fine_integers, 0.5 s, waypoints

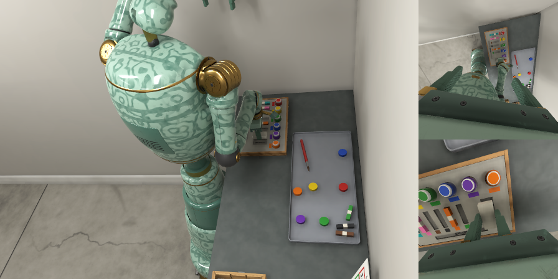R 242 -188 76, 1 -1 -100, -91 -41 -1, 29. L 345 -47 637, 0 0 -100, 0 -100 0, 110. Base. Camera -741 -917 1390, 48 51 -72, 53 -82 -23
24162,-18757,7565,-26352,17077,-185,2889,34517,-4732,63717,31410,7,-18,11000,0,0,0

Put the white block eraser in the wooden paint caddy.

24172,-18669,7094,-26267,17207,-187,2093,34520,-4753,63718,31409,7,-19,11000,0,7,0
